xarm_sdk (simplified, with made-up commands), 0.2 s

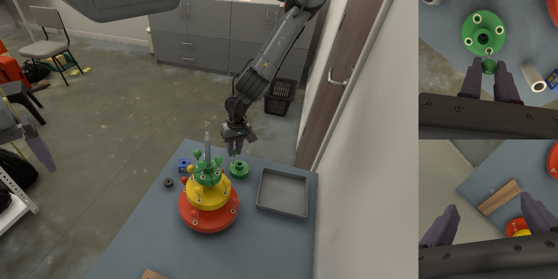R 376 -380 1149, 0 0 -100, 0 100 0, 94. L 316 166 828, 0 0 -100, -36 -93 0, 22. Base. Camera 744 -276 1429, -59 45 -67, 61 79 -1
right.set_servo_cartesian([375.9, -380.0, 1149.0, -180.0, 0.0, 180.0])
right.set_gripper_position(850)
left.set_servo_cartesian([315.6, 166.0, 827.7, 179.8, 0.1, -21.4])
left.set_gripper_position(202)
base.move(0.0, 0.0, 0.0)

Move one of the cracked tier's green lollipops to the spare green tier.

right.set_servo_cartesian([375.9, -379.9, 1149.0, -180.0, 0.0, 180.0])
left.set_servo_cartesian([316.5, 166.1, 822.9, 179.8, 0.1, -21.4])
left.set_gripper_position(148)
base.move(-0.3, 0.0, 0.0)
